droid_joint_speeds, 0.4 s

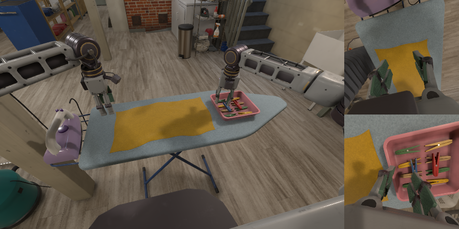R joints 81 58 -84 83 86 -89 52, 630 -406 958, -1 0 -100, -47 -88 1, 43. L joints 95 37 -91 91 -86 91 -34, 610 141 1042, 1 0 -100, 100 5 1, 66. Torso joints 361. Camera 107 -19 1448, 69 -15 -71, -22 -98 0

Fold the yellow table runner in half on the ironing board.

[0.03, -0.10, -0.07, 0.07, 0.01, 0.05, 1.22, 0.54, -0.09, 0.01, -0.11, -0.01, -0.07, -0.15, -0.02, 0.44, 0.000]
